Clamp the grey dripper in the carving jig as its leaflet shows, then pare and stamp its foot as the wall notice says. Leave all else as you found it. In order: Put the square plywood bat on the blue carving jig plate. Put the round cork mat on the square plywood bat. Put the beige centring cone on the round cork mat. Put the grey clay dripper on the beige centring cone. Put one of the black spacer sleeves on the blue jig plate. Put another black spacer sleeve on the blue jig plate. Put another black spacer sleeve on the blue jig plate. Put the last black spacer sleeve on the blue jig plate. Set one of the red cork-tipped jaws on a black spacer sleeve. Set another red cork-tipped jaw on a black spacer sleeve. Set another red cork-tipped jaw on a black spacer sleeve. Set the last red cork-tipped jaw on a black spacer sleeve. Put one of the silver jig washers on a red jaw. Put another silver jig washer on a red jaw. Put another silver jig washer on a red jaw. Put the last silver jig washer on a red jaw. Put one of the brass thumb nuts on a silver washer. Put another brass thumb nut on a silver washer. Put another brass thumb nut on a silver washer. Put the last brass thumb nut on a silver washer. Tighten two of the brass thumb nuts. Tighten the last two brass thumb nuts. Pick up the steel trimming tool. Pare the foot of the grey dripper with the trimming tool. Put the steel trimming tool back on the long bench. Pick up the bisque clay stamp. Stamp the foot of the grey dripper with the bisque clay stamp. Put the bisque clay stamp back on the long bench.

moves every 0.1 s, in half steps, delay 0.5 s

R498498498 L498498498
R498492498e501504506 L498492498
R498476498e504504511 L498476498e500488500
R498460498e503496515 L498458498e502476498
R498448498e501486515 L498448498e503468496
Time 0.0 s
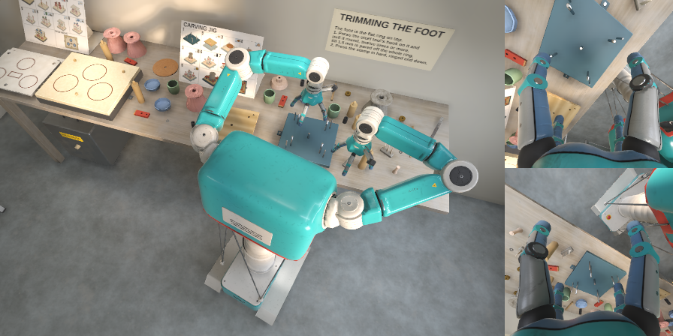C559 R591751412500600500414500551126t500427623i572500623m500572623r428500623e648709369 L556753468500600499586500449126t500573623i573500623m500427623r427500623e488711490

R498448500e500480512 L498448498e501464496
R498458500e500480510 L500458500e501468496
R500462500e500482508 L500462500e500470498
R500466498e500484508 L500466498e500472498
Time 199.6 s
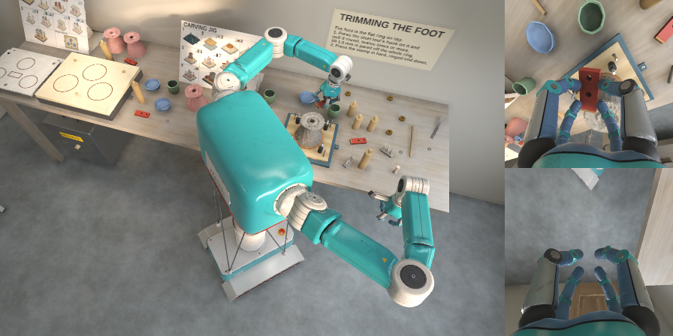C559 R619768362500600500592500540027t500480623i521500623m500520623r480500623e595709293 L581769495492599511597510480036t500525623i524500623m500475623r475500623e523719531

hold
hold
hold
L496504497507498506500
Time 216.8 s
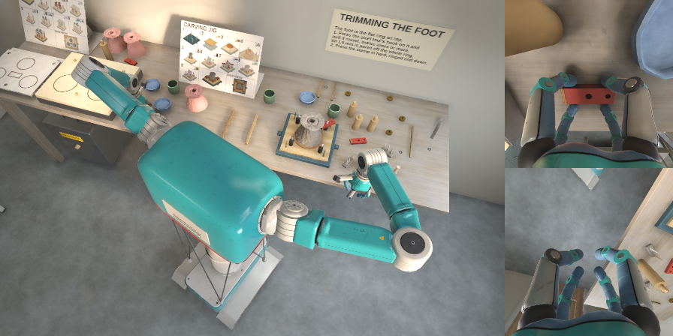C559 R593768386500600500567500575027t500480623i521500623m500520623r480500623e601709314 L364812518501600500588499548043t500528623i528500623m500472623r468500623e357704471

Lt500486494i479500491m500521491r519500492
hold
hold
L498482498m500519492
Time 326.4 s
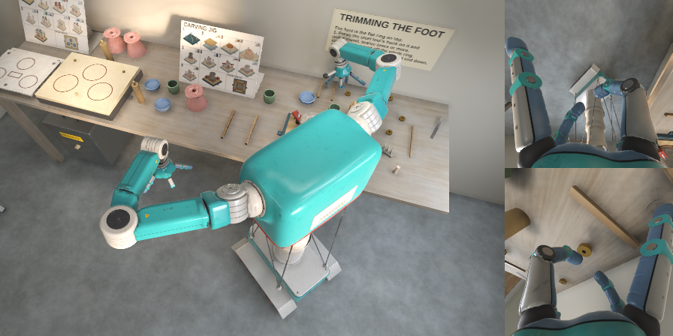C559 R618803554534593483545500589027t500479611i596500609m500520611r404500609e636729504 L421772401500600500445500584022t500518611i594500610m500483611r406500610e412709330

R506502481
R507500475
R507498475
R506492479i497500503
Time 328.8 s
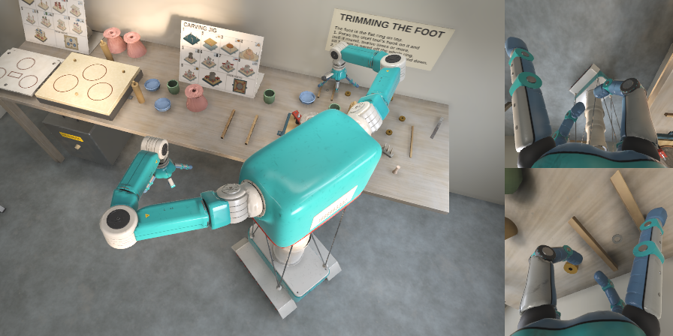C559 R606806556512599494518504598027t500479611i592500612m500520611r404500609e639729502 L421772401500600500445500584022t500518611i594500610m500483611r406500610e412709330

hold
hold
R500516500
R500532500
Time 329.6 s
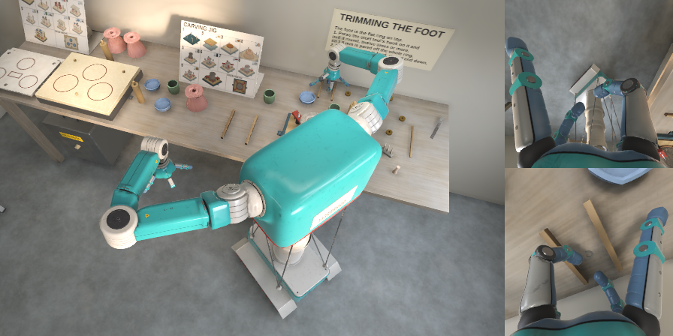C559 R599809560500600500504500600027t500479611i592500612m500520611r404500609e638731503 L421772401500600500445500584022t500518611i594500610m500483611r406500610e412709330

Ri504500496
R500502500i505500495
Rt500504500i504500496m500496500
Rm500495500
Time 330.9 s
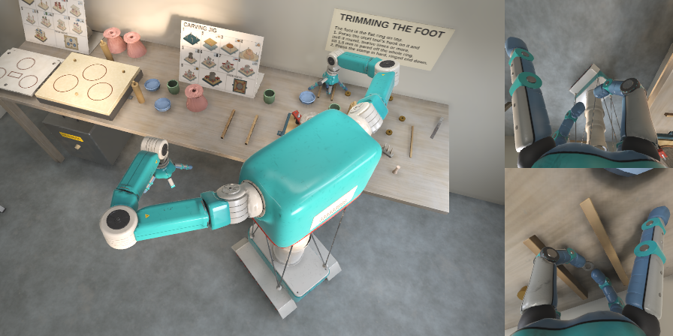C559 R599816560500600501504499600014t500485611i593500611m500513611r404500609e636736503 L421772401500600500445500584022t500518611i594500610m500483611r406500610e412709330

Rt500503497i499500501m500494495r505500504
Rt500504498i497500503r506500505
Ri496500503m500494497r505500504
Ri495500504
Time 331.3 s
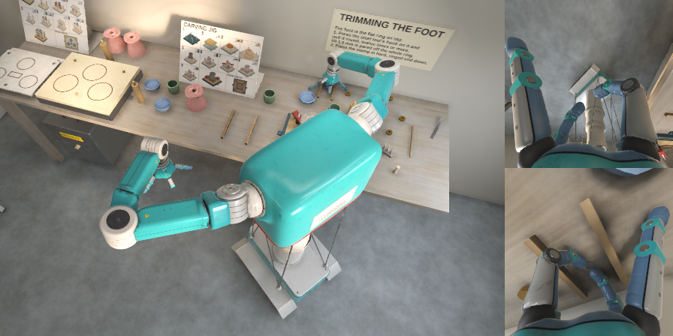C559 R599816560500600501504499600010t500487612i593500612m500511612r404500609e636736503 L421772401500600500445500584022t500518611i594500610m500483611r406500610e412709330

hold
Ri495500504r504500503
R500502498
R500494498
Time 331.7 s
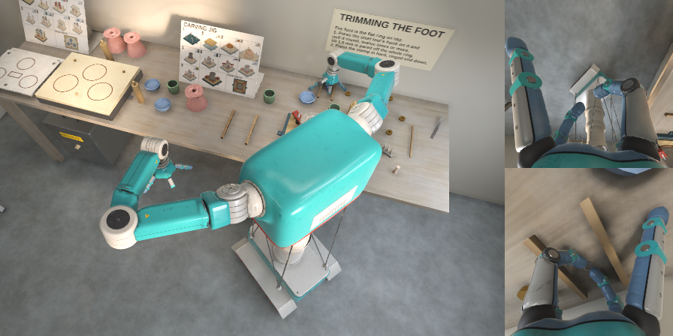C559 R599816560500600501505499600011t500487611i592500612m500511611r408500612e636736503 L421772401500600500445500584022t500518611i594500610m500483611r406500610e412709330

R500482498
R500464498
R500442498
R502416498
R500396498
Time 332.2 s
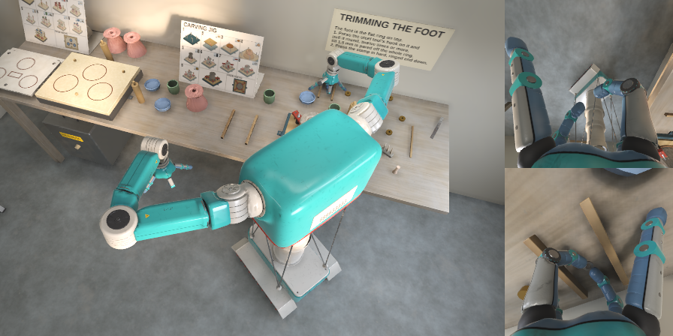C559 R599816560500600501505499600010t500487611i591500613m500511611r409500613e636736503 L421772401500600500445500584022t500518611i594500610m500483611r406500610e412709330

R497382495e513442495
R490382488e512444490
R472394468e507454493
R449416447e506464493
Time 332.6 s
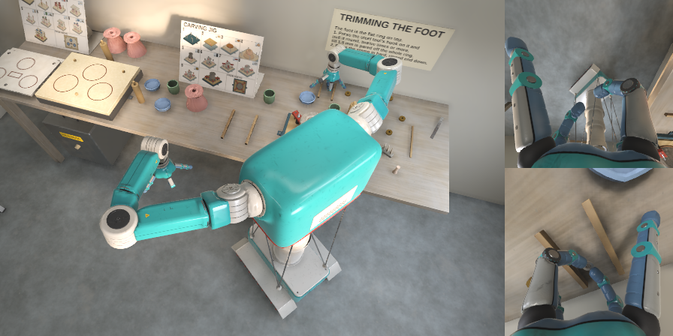C559 R599807560500600500504500600010t500487611i587500616m500511611r414500617e639730502 L421772401500600500445500584022t500518611i594500610m500483611r406500610e412709330

R431446429
R419474418
R413488413
R413492413
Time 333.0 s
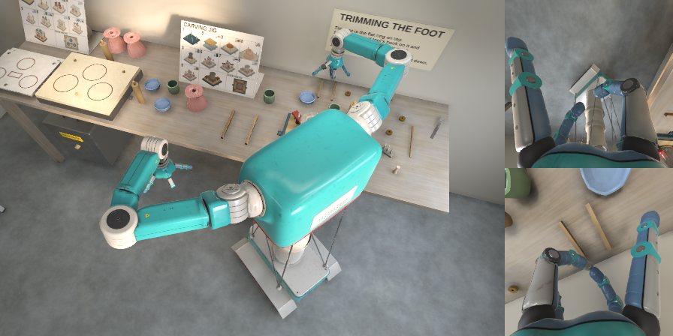C559 R598786559500600501504499600010t500487611i587500616m500511611r415500617e641721501 L421772401500600500445500584022t500518611i594500610m500483611r406500610e411709330

R413492413498500502500
R415494414
R420494419
R427494426
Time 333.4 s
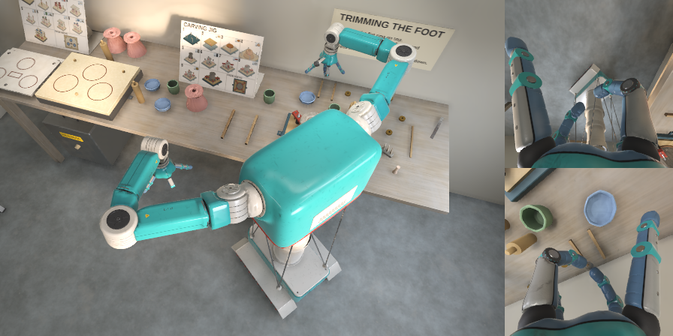C559 R582773543500600501504499600010t500487611i587500616m500511611r415500617e640716501 L421772401500600500445500584022t500518611i594500610m500483611r406500610e412709330

R442494441e455506522
R460496457e462504515
R480496478 L500496498
hold
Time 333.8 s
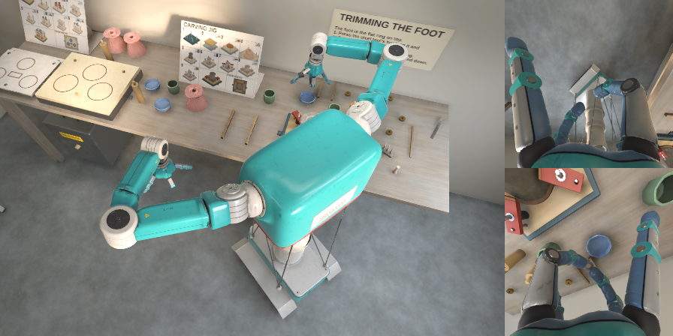C559 R565772526500600500504500600010t500487611i587500616m500511611r415500617e635719505 L421772401500600500445500584022t500518611i594500610m500483611r406500610e412709330

hold
B499500501
B494500508
B485500522
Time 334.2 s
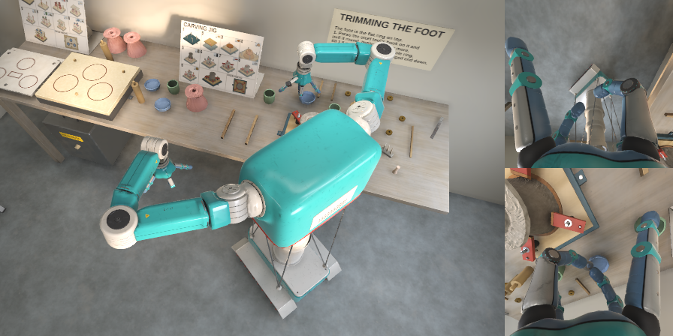C559 R552771514500600500504500600010t500487611i587500616m500511611r415500617e625721510 L421772401500600500445500584022t500518611i594500610m500483611r406500610e412710330

R501496494 B475499540
L504496493 B466499555
L501496494 B458500566
R500498500 L500498498 B454501575
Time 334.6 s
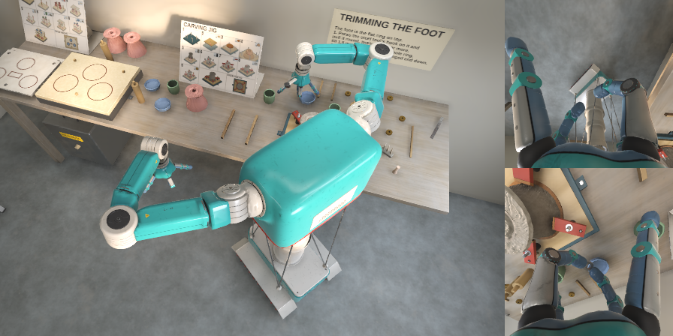C559 R552771513500600500504500600010t500487611i587500616m500511611r415500617e624721509 L421772401500600500445500584022t500518611i594500610m500483611r406500610e412709328

R498498500 B452501583
L500498498 B454502588
B458503587
B464504581
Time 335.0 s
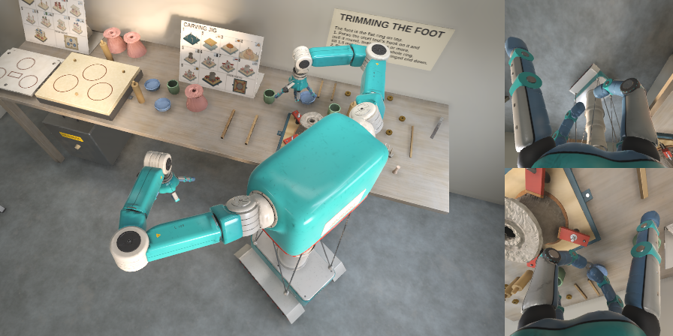C559 R547771504500600500494500600010t500487611i587500616m500511611r415500617e619721508 L429772379500600500437500578022t500518611i594500610m500483611r406500610e430709303

B472505571
L500498502 B482506555
R500500502 L497500504 B490507533
B490507503
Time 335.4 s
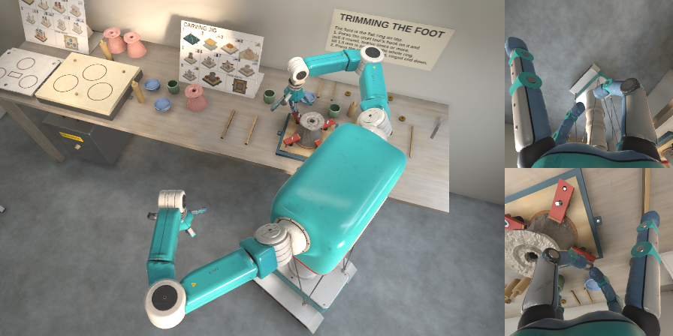C559 R542771490500600500480500598010t500487611i587500616m500511611r415500617e613722505 L443771349500600500427500568022t500518611i594500610m500483611r406500610e452709278

R505498505 L501496506 B484508475
B478507459
B475505459
R500498498 L498500500 B477502461
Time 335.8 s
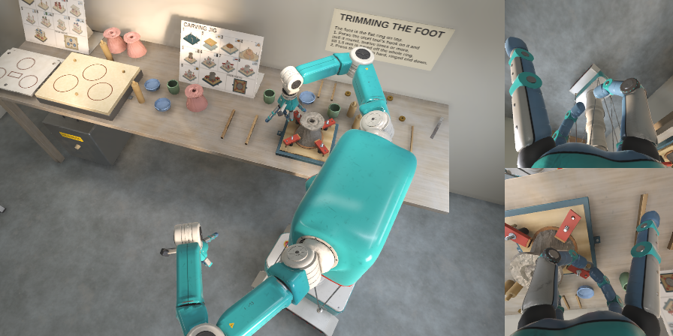C559 R533771478500600500465500594010t500487611i587500616m500511611r415500617e600721504 L457771324499600500417500556022t500518611i594500610m500483611r406500610e477709254

B482501467
B489500479
hold
R496498499 L500498498
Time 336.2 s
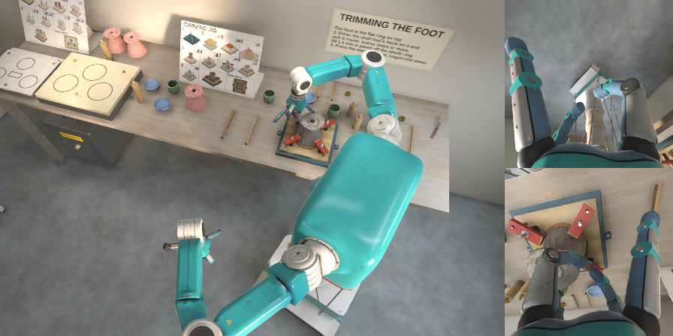C559 R548771478500600500473500596010t500487611i587500616m500511611r415500617e618721497 L458771332500600500422500563022t500518611i594500610m500483611r406500610e471709261

R498498500
hold
hold
hold
